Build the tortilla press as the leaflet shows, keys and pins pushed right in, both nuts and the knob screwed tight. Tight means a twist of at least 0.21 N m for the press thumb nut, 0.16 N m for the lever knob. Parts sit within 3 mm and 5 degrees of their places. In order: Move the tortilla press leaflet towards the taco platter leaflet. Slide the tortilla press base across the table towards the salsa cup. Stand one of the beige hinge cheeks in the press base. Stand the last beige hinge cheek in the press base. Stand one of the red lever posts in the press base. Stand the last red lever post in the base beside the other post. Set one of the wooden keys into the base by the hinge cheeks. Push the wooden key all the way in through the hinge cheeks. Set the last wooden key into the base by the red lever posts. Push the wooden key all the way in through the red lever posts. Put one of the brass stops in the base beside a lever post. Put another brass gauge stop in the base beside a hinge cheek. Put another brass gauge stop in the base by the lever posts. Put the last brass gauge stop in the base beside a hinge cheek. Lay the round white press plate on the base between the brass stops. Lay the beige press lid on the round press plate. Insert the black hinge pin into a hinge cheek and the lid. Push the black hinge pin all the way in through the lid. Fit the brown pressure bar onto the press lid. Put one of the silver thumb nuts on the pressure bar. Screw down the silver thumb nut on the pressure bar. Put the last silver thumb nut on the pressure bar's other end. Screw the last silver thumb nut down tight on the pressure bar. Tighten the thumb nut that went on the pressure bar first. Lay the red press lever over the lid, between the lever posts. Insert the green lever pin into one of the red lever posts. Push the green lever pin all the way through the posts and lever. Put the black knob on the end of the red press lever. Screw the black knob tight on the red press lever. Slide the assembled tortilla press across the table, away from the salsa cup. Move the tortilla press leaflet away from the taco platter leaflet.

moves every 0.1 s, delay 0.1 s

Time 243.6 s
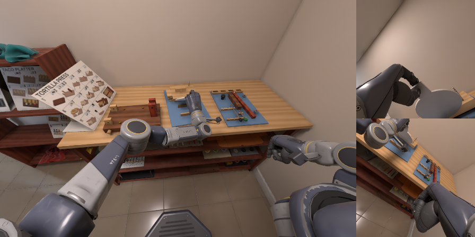C546 R594611307500600499489501599000t521544580i517548624m506544575r490540566l478538559e602620234 L520600393479534591507594466000t515460622i522446625m509445626r490457556l478458551e466581306

hold
L499499498
hold
hold
Le498511497
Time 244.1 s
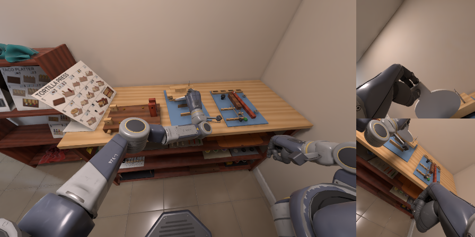C546 R594611307500600499489501599000t521544580i517548624m506544575r490540566l478538559e602620234 L520600393479534591507594466000t514461622i523446625m501447625r490457556l478458551e466580306

Le496519495
Lt502485495m504514492e497520494
Le498519494
Le499519493
Le500519492
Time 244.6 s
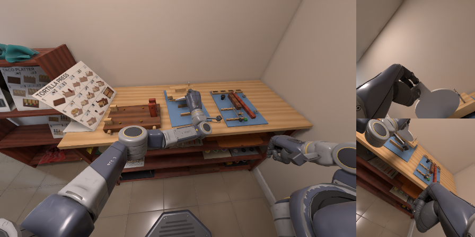C546 R594612307500600499489501599000t521544580i517548624m506544575r490540566l478538559e601620234 L520600393478535591507594466000t514462623i523446625m501448624r490457556l478458551e464591303

Lt500484494e501517492
hold
hold
L499498499
Lm504514491
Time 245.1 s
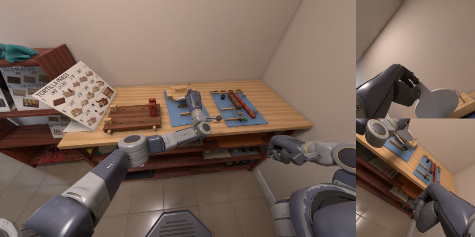C546 R594611307500600499489501599000t521544580i517548624m506544575r490540566l478538559e601620234 L520600393479534591507594466000t514462623i523446625m501448624r490457556l478458551e464595301

hold
L498497498
L494489497t499485495i497515493m502513492
L488479496
L482470495501501499500
